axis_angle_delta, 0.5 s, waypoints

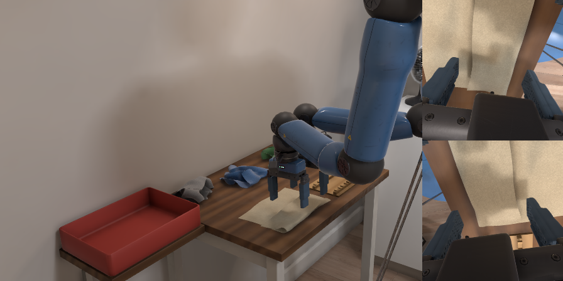R 435 -45 61, -5 -1 -100, 100 5 -5, 94. L 429 63 62, -5 0 -100, -100 -5 5, 94. Base. Camera -336 1121 702, 67 -66 -33, -71 -70 -5

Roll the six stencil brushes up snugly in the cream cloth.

right position: 0.2 0.0 0.2; rotation: 0.08 -1.00 -0.01 3.0
left position: 0.1 0.1 0.2; rotation: 0.09 -1.00 -0.01 3.0
base: 0.0 0.0 0.0
